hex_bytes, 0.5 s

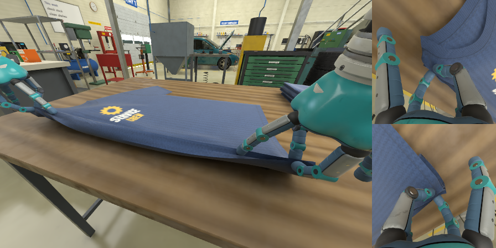R 165 143 128, 5 98 17, -30 18 -94, 0, tips 0 -7 120, 75 0 122, 0 7 120, -76 0 122. L -429 144 323, 6 98 17, 31 -18 94, 0, tips 0 7 120, 85 0 118, 0 -7 120, -78 0 121. Base. Head 26 32. Camera 197, 0 52 85, 100 0 0

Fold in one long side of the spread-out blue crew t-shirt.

7E69998F4800800800FFF8008008008008008008008008008008008007DF6628FC80D7FF7EBFFF800800800800800800800800800800800800800800800800800
